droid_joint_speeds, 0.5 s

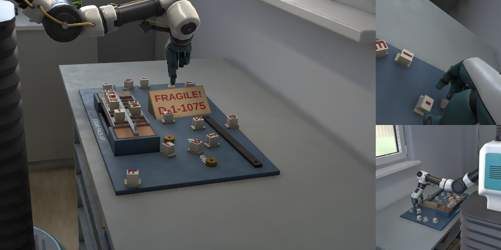R joints 44 -6 59 31 -91 -71, 581 -78 71, 0 -1 -100, 21 98 -1, 28, tips 15 17 125, 15 77 125, 6 43 74, -10 40 66, -21 39 60. Torso joints 412. Base. Camera 153 -1426 548, 31 86 -41, 95 -32 5

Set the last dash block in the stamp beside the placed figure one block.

[0.00, 0.01, -0.16, 0.02, 0.15, -0.09, 0.80, 0.000, 0.015, 0.000, -0.001, -0.015, 0.001, 0.000, 0.000, 0.000, 0.000, 0.000, 0.000, 0.000, 0.000, 0.000, 0.000, 0.000, 0.000, 0.000]
